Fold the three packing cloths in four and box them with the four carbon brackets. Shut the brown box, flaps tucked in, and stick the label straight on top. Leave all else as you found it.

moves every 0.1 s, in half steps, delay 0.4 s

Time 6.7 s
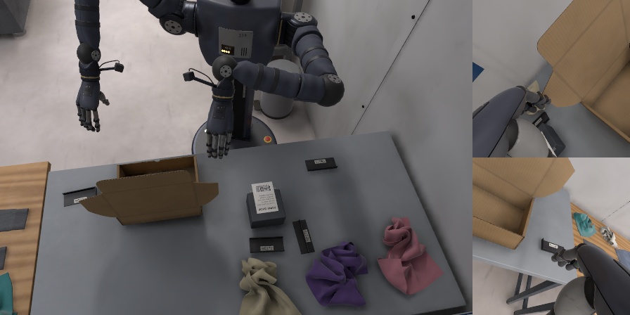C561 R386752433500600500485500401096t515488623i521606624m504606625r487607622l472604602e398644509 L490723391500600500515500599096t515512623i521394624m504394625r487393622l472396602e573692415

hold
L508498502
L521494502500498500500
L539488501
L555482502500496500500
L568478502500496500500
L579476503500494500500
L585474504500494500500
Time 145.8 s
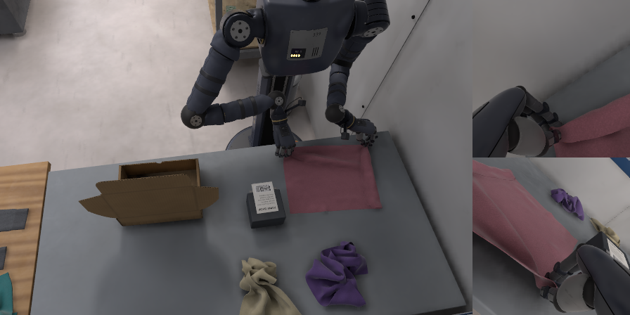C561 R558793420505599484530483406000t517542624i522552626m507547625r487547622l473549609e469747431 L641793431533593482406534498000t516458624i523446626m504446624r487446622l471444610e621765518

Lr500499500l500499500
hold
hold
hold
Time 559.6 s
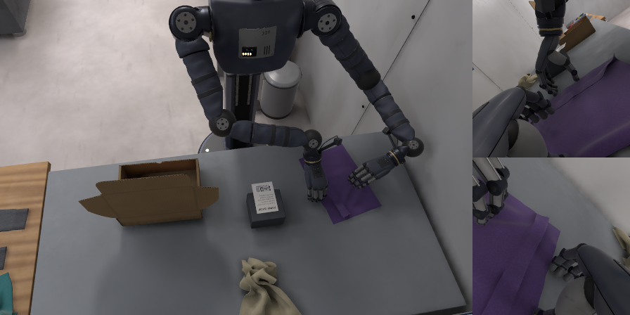C561 R583795382500600500530500405058t515512624i521586625m504584625r487583622l472585609e495737415 L624791392461590482582543538059t515491625i521418625m504418625r487417621l473415610e634745476

R513492500503492495500l500502499e496482485 L502490501508470497500t500496500i500502500m500502500r500504500l500503500
R516494499503490495500e500482487 L502492501507468499500t500501500i500498500m500499500r500496500l500496500
R516496499501490494500e502488492 L500490500507468499500
R516496499501492494500l499500500 L502492501510470498500
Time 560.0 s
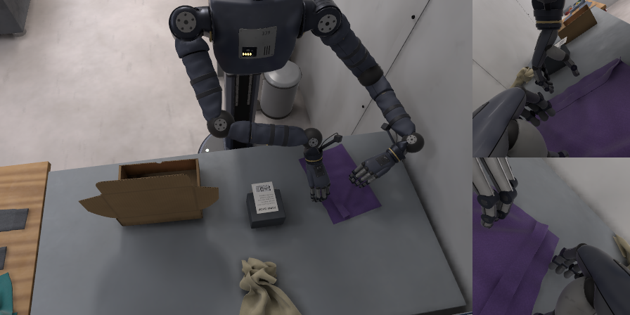C561 R584790382502600501535500406068t515505624i521588625m504589625r487589622l473589609e494735414 L623786391469594486583534544053t515488625i521420625m504420625r487422621l473421610e636744480

R517496502501492494500l500498501 L502492501510470498500
R520498501501490494500 L501492503507468499500
R518500500503492495500l501500500 L503494504508468502500
R515500501502494496500l500502500 L503496504509470504500
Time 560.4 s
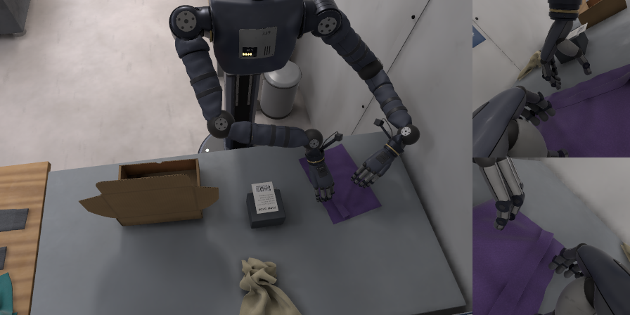C561 R588789381506600502542499409069t515505624i521589625m504589625r487590622l473591608e494732411 L624784391475596485570528566052t515486625i521420625m504420625r487420621l473418610e638743487

R514500503 L503498504508470506500
R513502500499496497500 L503498504507470508500
R515504501499494497500 L503496504507470508500
R513506500 L502496505507470508500
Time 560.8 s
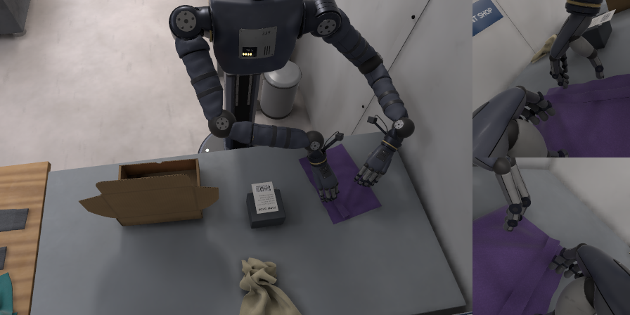C561 R592789382510599504547499412069t515504624i521589625m504589625r487590622l473590609e495732411 L625783392478597487553523582052t515487625i521420625m504420625r487419621l473417610e639742494

R515504501501496498500 L502498505507470508500
R515504501501496498500 L503498504507470508500
R513504500499496497500 L503498504508472506500
R511504501499496497500 L503498504506474505500
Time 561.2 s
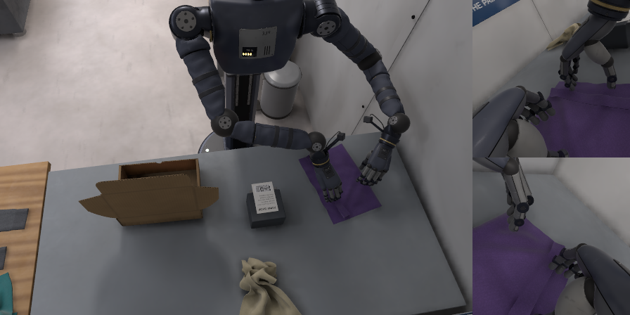C561 R595789382511599504550498413069t515504624i521589625m504589625r487590622l473590609e497731412 L625782392476596487535521591052t515487625i521420625m504420625r487419621l473417610e638742498

R509502500 L501498503505480504500
R507502499501498498500 L499498502505486504500
L499500502503490504500
hold
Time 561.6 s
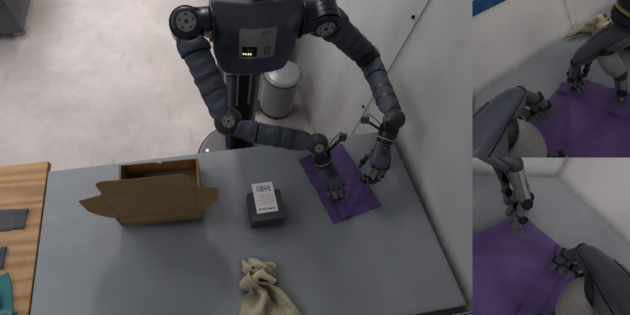C561 R598790382512599504553497415069t515504624i521589625m504589625r487590622l473590609e500731413 L626781393473595487510516598052t515487625i521420625m504420625r487419621l473417610e637742502

hold
R500500500
R502504501
R503508504
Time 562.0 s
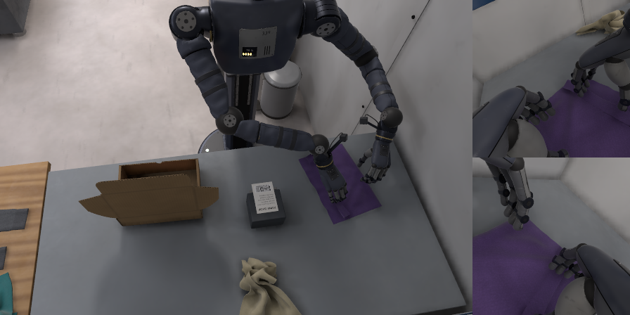C561 R600791382513599505554497416069t515504624i521589625m504589625r487590622l473590609e501731414 L626781394472595486500514599052t515487625i521420625m504420625r487419621l473417610e636743503

R503512504498498499500
R503514504
R492512498
R480506495
R473504491
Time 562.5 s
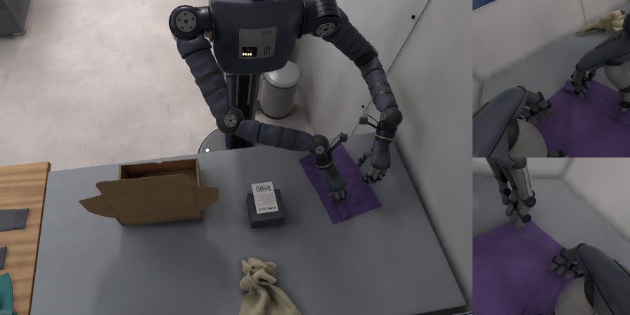C561 R600792382513599505554497416069t515504624i521589625m504589625r487590622l473590609e501731415 L626781394472595486500514599052t515487625i521420625m504420625r487419621l473417610e636743504

R474502490e476498486
R474500490
R476498490
R473500491
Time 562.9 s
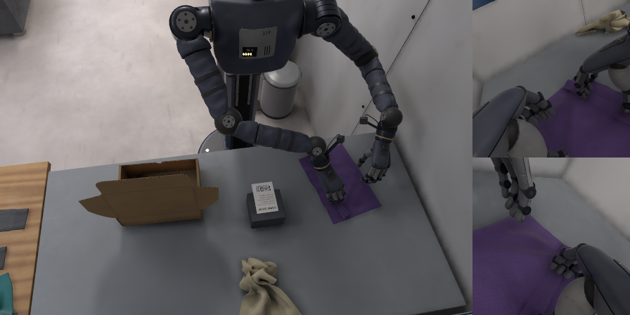C561 R598794381513599504555496416069t515504624i521589625m504589625r487590622l473590609e500733415 L626781394472595486500514599052t515487625i521420625m504420625r487419621l473417610e636743504

R473500491
R474500490
R474500490
R474500490
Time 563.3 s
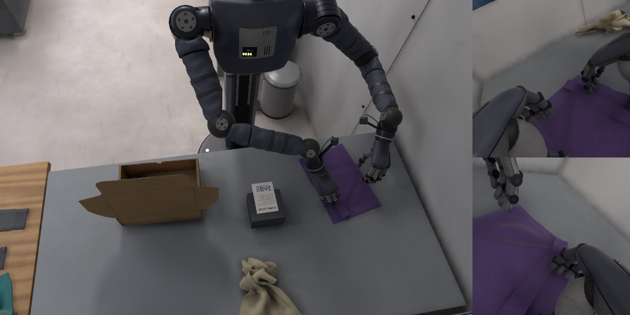C561 R592794379513599504555496416069t515504624i521589625m504589625r487590622l473590609e494733412 L626781394472595486500514599052t515487625i521420625m504420625r487419621l473417610e636743504

R473500491
R475500492
R473500491
R477494493
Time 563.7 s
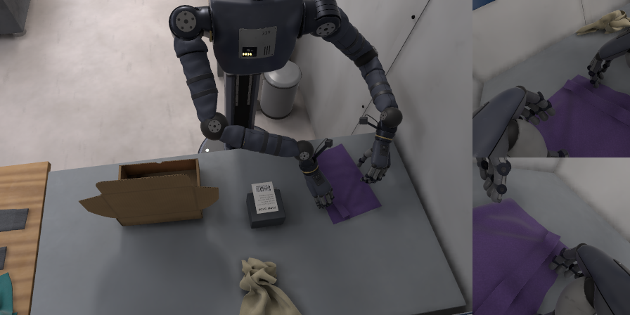C561 R587794377513599504555496416069t515504624i521589625m504589625r487590622l473590609e489734410 L626781394472595486500514599052t515487625i521420625m504420625r487419621l473417610e636743504

R480488495
R488482497
R490482497e490488488
R494484499
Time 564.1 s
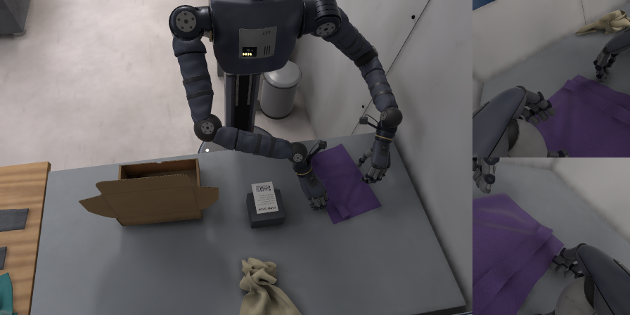C561 R581794375513599504555496416069t515504624i521589625m504589625r487590622l473590609e483734409 L626781394472595486500514599052t515487625i521420625m504420625r487419621l473417610e636743504

R496490500
hold
hold
hold
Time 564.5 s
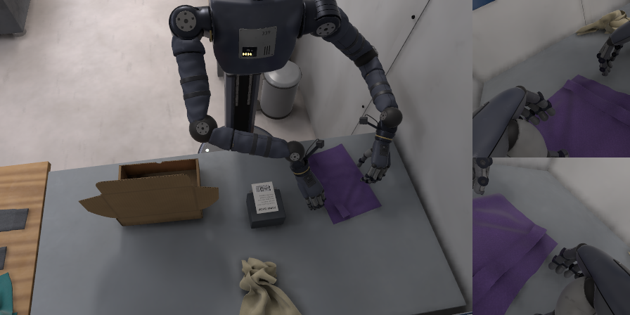C561 R579790375513599504554496416069t515504624i521589625m504589625r487590622l473590609e480733407 L626781394472595486500514599052t515487625i521420625m504420625r487419621l473417610e636743504

R505500503 L500502500
R513498504 L499504502503500499500
R522498509 L499508502
R531498510 L501510503503500499500
R538498514 L501512503504500500500
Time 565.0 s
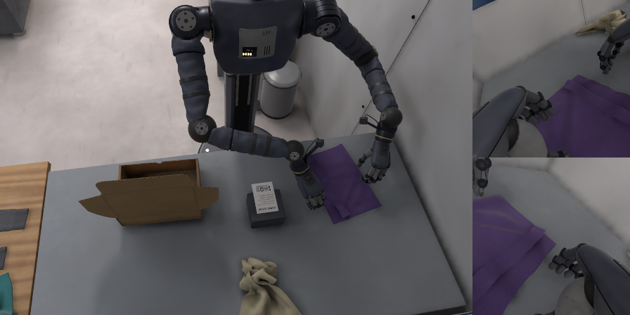C561 R578790375513599504555496416069t515504624i521589625m504589625r487590622l473590609e479732407 L626781394472595486500514599052t515487625i521420625m504420625r487419621l473417610e636743504

R542498514 L501512503504498500500
R544498515 L501514503504498500500
R542498514 L499516502504498500500
R541502516 L499520502504500500500
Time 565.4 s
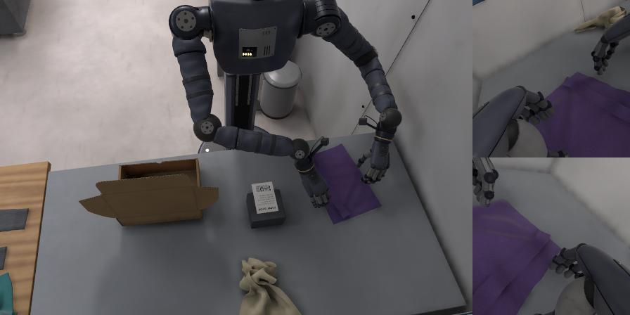C561 R584789376513599504555496416069t515504624i521589625m504589625r487590622l473590609e483732408 L626783394472595488500512599052t515487625i521420625m504420625r487419621l473417610e636743503

R541506516e544492515 L498524504504500500500
R536510513 L498528504
R527512509 L498528504
R519512507 L498524504
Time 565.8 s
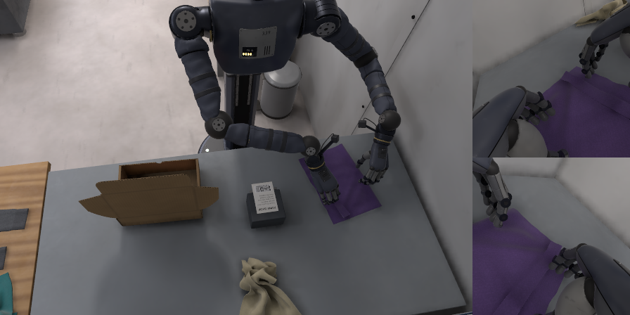C561 R593789380513599504555496416069t515504624i521589625m504589625r487590622l473590609e492732410 L626786395472596491499509600052t515487625i521420625m504420625r487419621l473417610e636744503

R513508504500500500500 L499518502
R506504501 L499510502
hold
R500500500 L500500500
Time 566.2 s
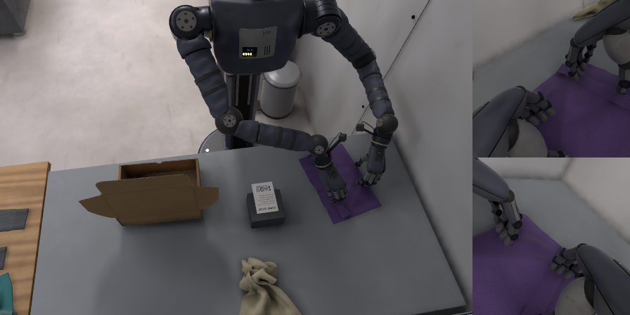C561 R599791382513599504555496416069t515504624i521589625m504589625r487590622l473590609e500731414 L626792395472596493499507600052t515487625i521420625m504420625r487419621l473417610e635745502

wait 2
L500502500
L500504500
L500506500
hold
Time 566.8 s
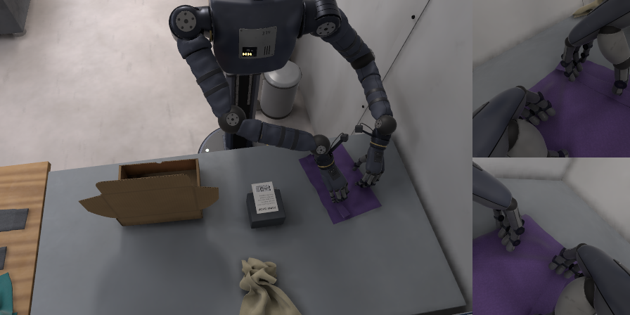C561 R601792383513599504555496416069t515504624i521589625m504589625r487590622l473590609e503731415 L626794396472596493499507600052t515487625i521420625m504420625r487419621l473417610e634746502

Lt499500500
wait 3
Lt498500500
hold
hold
R500508500
R500516500e504496500
Re504494497
R501504498
L499506502
hold
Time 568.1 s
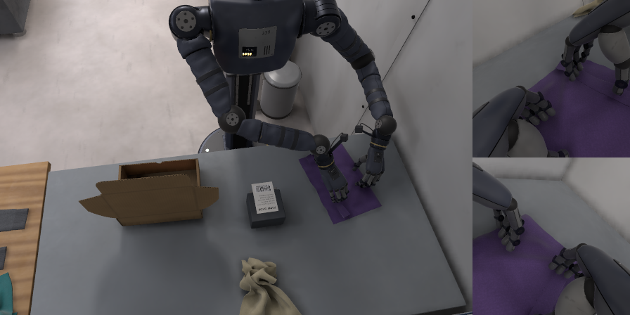C561 R601793383513599504555496416069t515504624i521589625m504589625r487590622l473590609e503731415 L626794396472596493499507600052t515487624i521420625m504420625r487419621l473417610e634746502

hold
Lt498500500
R500502500t499500500
hold
hold
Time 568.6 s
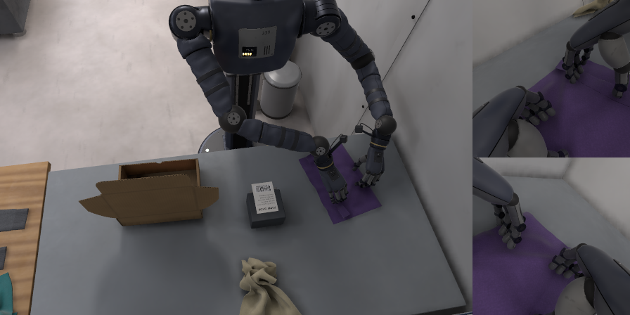C561 R601794383513599504555496416070t515504624i521589625m504589625r487590622l473590609e503730415 L626794396472596493499507600052t515487624i521420625m504420625r487419621l473417610e634746502

R500504500
L500506500t498501500
R500502500
Rm499500500
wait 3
R493502496
R487502494
R484502492
R484502492
R481502493m500499500
R483502494
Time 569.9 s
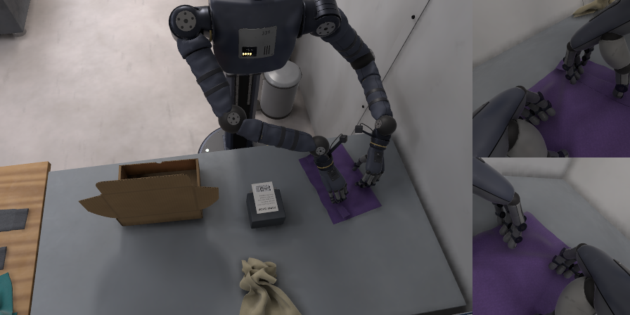C561 R601794383513599504555497416069t515505624i521589625m504590625r487590622l473590609e503731415 L626794396472596493499507600052t515487624i521420625m504420625r487419621l473417610e634746502

R484502492m501499501
R484502492t496500500 Lt497501500
R482502491
R483502494
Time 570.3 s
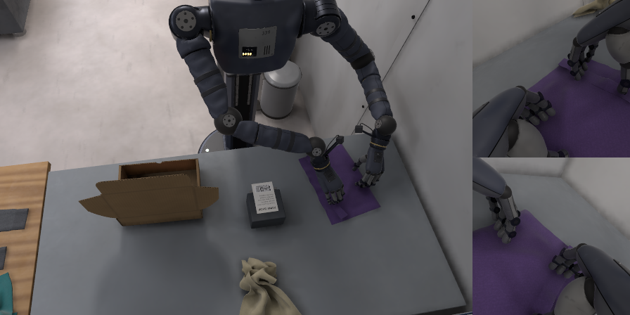C561 R598794382513599504555496416069t517505624i521589625m504589625r487590622l473590609e499731413 L626794396472596493499507600052t516487624i521420625m504420625r487419621l473417610e634746502

R485502495t501500500m499500500
R485502495
R484502492
R486502493m499501500
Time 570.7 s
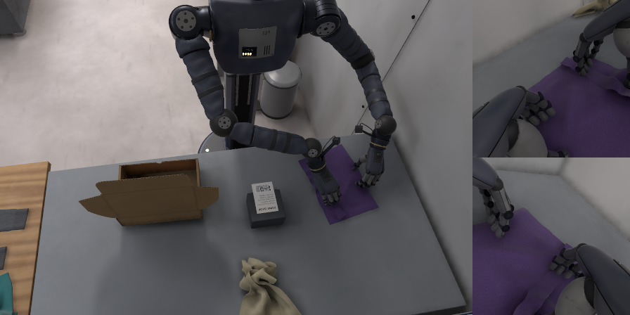C561 R595794380513599504555496416069t515504624i521589625m505589626r487590622l473590609e496732412 L626794396472596493499507600052t515487624i521420625m504420625r487419621l473417610e634746502

R491502496m498501500
hold
hold
hold
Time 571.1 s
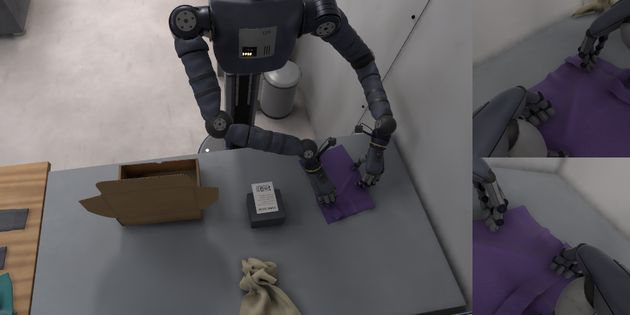C561 R591794379513599504555496416069t515504624i521589625m505588626r487590622l473590609e492732411 L626794396472596493499507600052t515486624i521420625m504420625r487419621l473417610e634746502

Rm500501499
Lt497501500
hold
hold
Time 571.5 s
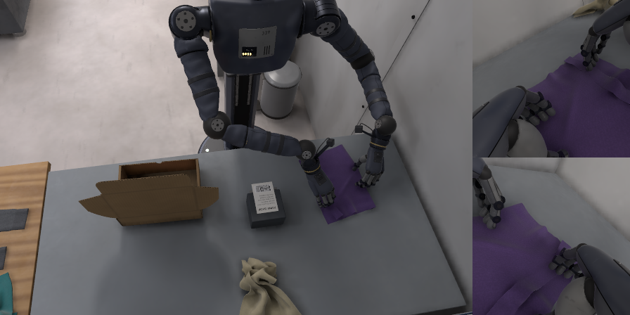C561 R589795379513599504555496416069t515504624i521589625m503589626r487590622l473590609e491733410 L625794396472596493499507600052t515487624i521420625m504420625r487419621l473417610e634746502

Rm501499501
hold
hold
hold
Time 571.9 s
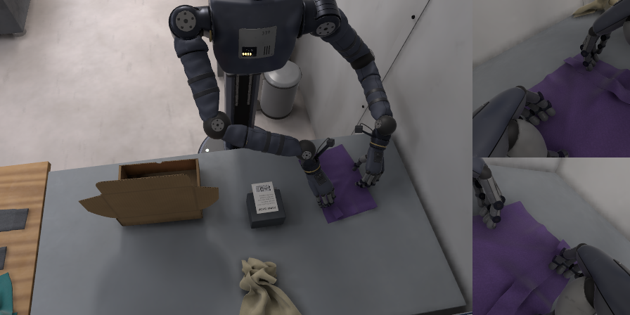C561 R589795379513599504555496416070t515504624i521589625m503590625r487590622l473590609e491733410 L625794396472596493499507600052t515487624i521420625m504420625r487419621l473417610e634746502

R500490500t500495500i500505500m500504500r500504500l499505498
R502480501
R501468503e495484487
R501460512t500499500l500503499
R503462526493500496500
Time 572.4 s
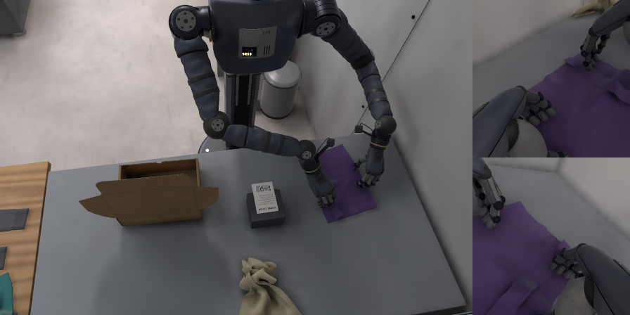C561 R589794379513599504555496416070t515504624i521589625m504589626r487590622l473590609e491733410 L625794396472596493499507600052t515487624i521420625m504420625r487419621l473417610e634746502

R504470542485502490500
R503474553479502488500
R505474558479502488500
R506476561479502488500e494520513
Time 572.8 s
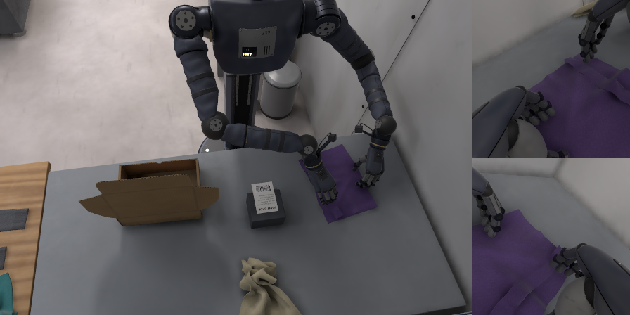C561 R590787380514599503555495416078t515500624i521593625m504593626r487594622l473593608e490730408 L625794396472596493499507600052t515487624i521420625m504420625r487419621l473417610e634746502

R505480563478500487500e495534524
R506490565479500488500e497550538
R504500564483502489500e500558551
R504506560484502492500e501556556
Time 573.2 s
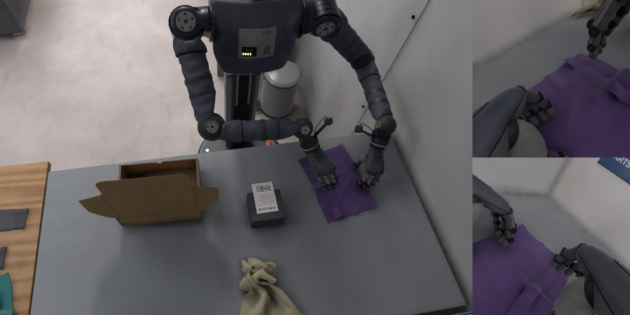C561 R591781391522597489552479417078t515500624i521593625m504593626r487594622l472595607e486734410 L625794396472596493499507600052t515487624i521420625m504420625r487419621l473417610e634746502

R502510550484502492500e499550557
R503510539487502494500e500538547
R502508528491502496500e499526533
Re500514518
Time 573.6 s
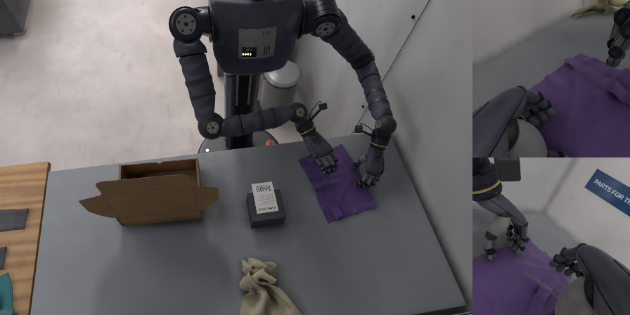C561 R592779404530592475549462421078t515500624i521593625m504593626r487594622l472595607e486743417 L625794396472596493499507600052t515487624i521420625m504420625r487419621l473417610e634746502

R501502503
hold
hold
R502506501
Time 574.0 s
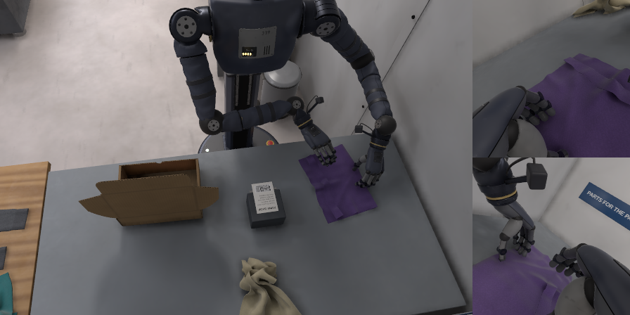C561 R592780411533588466546454424078t515500624i521593625m504593626r487594622l472595607e485751427 L625794396472596493499507600052t515487624i521420625m504420625r487419621l473417610e634746502

R503512499
R503518499
R505522498e497514519
R505530498e497520530
R502532496e496516522
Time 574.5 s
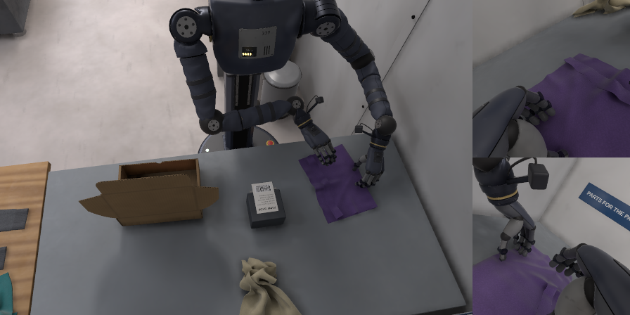C561 R592781412533588466546454424078t515500624i521593625m504593626r487594622l472595607e486752428 L625794396472596493498507600052t515487624i521420625m504420625r487419621l473417610e634746502

R491522491 Lt497500499
R479510483
R472504480
R472502480
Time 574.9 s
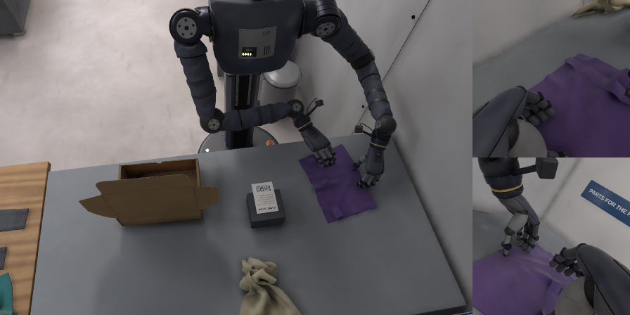C561 R593785411533588467546454424078t515500624i521593625m504593626r487594622l472595607e486755431 L625794396472596493498507600052t515487624i521420625m504420625r487419621l473417610e634746502

R479500479 Lt497500500
R488500474 Lt497500501
R501500471498498499500
R510502469
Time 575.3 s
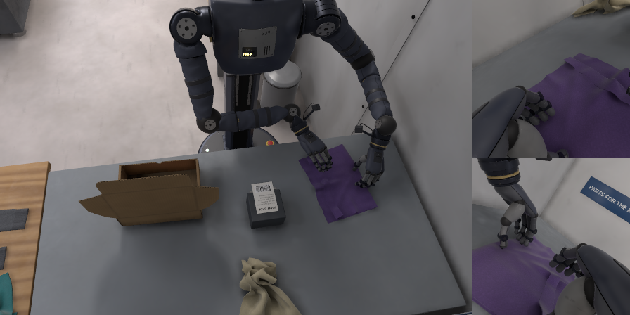C561 R590788409533588466546454424078t515500624i521593625m504593626r487594622l472595607e481756431 L626795396472596493499507600052t515487624i521420625m504420625r487419621l473417610e634746502

R515502469e511488486 Lt498501500
R517500470499498497500e513486486 Lt498501500
R518500469e511488487
R517500470496498498500
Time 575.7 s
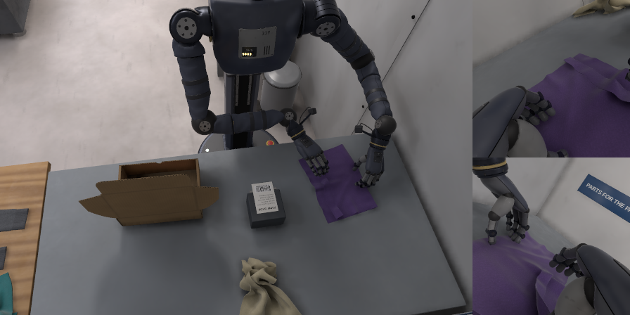C561 R587788403534588466546453425078t515500624i521593625m504593626r487594622l472595607e478755429 L625794396472596493498507600052t514486624i521420625m504420625r487419621l473417610e634746502

R517498470496498498500
R515498469496498498500e513482482 L500504500
R515500469e512480479
R513500469496498498500e511484486 L500506500
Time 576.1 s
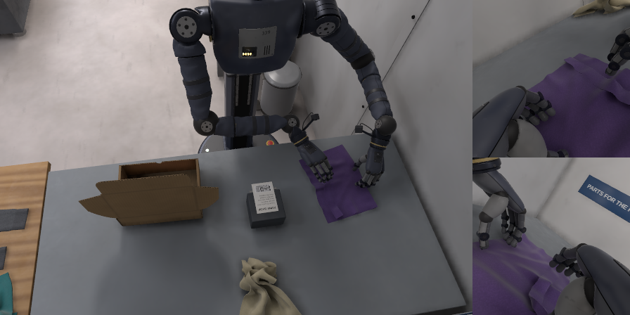C561 R590789398535587466547452426078t515500624i521593625m504593626r487594622l472595607e481752426 L626794396472596493498507600052t515487624i521420625m504420625r487419621l473417610e634746502

R511500472
R510500476498498499500
R507500481
R504500487
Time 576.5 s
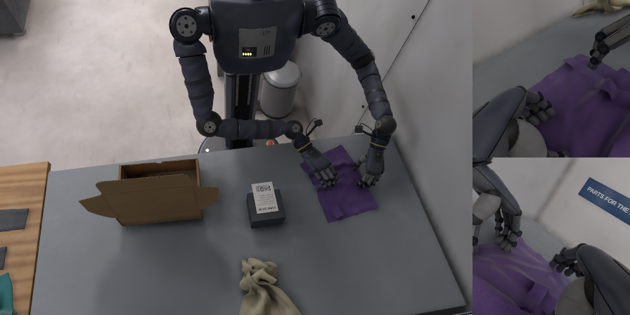C561 R593788391536586464547450427078t515500624i521593625m504593626r487594622l472595607e483749423 L626794396472596493499507600052t515487624i521420625m504420625r487419621l473417610e634746502

R504500493498500499500 Lt498500500
L501504503
hold
Lt499501500
